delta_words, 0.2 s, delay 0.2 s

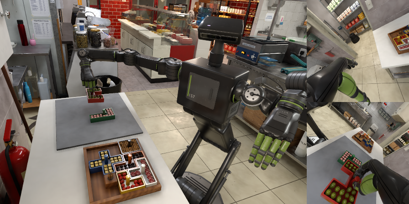R -350 549 1158, 1 100 0, 43 -1 -90, 6, tips 15 35 124, 23 56 125, 6 54 125, -10 42 56, -22 41 51. L 342 379 457, 0 100 0, 70 0 71, 96, tips 15 12 123, 21 -106 124, 4 -106 125, -13 -107 122, -28 -104 102. Base. Camera 684, 3 46 89, 100 -7 0

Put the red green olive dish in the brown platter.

R right 2 close 6t500511496i499494498m500494497r500499500l501499501 L right 0 tipaway 0 B500500500
